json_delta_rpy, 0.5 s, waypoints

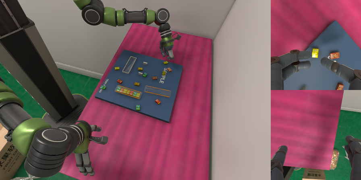R 646 -95 149, 15 7 -99, 58 -81 3, 126, tips 0 -75 146, 12 74 147, -12 74 147. L 544 555 68, 16 12 -98, 86 -50 8, 18, tips 0 18 129, 12 -17 131, -12 -17 131. Base. Camera 833 -123 716, -35 46 -82, 76 65 4

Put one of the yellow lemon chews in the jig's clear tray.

{"right": {"position": {"x": 0.1, "y": 0.5, "z": 0.0}}, "left": {"position": {"x": 2.4, "y": -1.7, "z": -15.5}, "rotation": {"roll": -6.8, "pitch": 9.1, "yaw": -1.2}, "thumb": {"thumb_x": 0.0, "thumb_y": 0.2, "thumb_z": 0.1}, "index": {"index_x": 0.0, "index_y": -0.3, "index_z": 0.1}, "middle": {"middle_x": 0.0, "middle_y": -0.3, "middle_z": 0.1}}, "base": {"forward": 0.1, "left": 0.0, "turn_left": 0.0}}
